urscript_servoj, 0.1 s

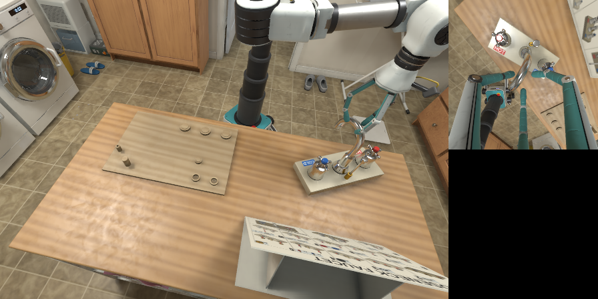R joints 86 56 -80 99 87 -100 165, 587 -352 216, -2 -4 -100, -53 -85 5, 44, tips 0 -29 200, 24 14 200, -24 14 199. Torso joints 428. Base. Camera 571 -982 698, -36 47 -81, 75 66 5
servoj([1.5091, 0.9766, -1.3949, 1.7342, 1.5269, -1.7391, 2.8740])
rq_move(191)
set_thumb([0.000, -0.029, 0.200])
set_index([0.024, 0.014, 0.200])
set_middle([-0.024, 0.014, 0.199])
set_torso([0.428])
set_base([0.000, 0.000, 0.0000])

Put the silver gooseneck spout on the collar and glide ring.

servoj([1.5317, 0.9771, -1.3841, 1.7353, 1.5441, -1.7664, 2.8758])
rq_move(175)
set_thumb([0.000, -0.037, 0.200])
set_index([0.032, 0.018, 0.200])
set_middle([-0.032, 0.018, 0.199])
